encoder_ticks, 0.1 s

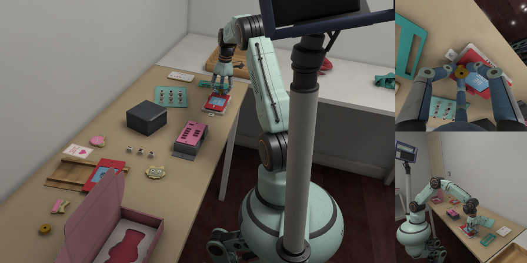R joints 62 36 78 11 62 -167, 265 -515 894, 1 0 -100, -18 98 0, 21, tips 0 -18 146, 17 10 146, -16 9 146. Torso joints 178. Base. Camera 16 793 1595, 21 -79 -58, -95 -30 7
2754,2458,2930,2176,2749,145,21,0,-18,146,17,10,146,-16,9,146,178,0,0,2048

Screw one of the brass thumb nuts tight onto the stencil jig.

2752,2460,2932,2176,2743,288,6,0,-7,141,4,3,140,-3,2,140,178,0,0,2048
